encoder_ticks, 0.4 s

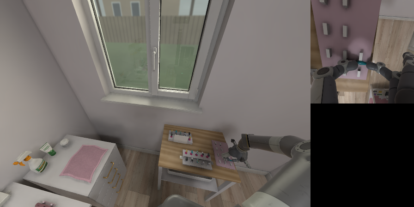R joints 45 57 27 94 -50 44 70, 587 -250 12, 0 -2 -100, 18 -98 2, 20, tips 0 -23 157, 30 115 164, 0 20 160, -30 119 162. Torso joints 768. Base. Camera 21 187 890, 74 28 -62, 35 -94 0
2556,2693,2350,3117,1479,2554,2849,20,0,-23,157,30,115,164,0,20,160,-30,119,162,768,0,0,2048

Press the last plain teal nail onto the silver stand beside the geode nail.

2546,2681,2344,3144,1484,2536,2881,19,0,-22,157,30,115,165,0,19,160,-30,119,162,768,0,0,2048
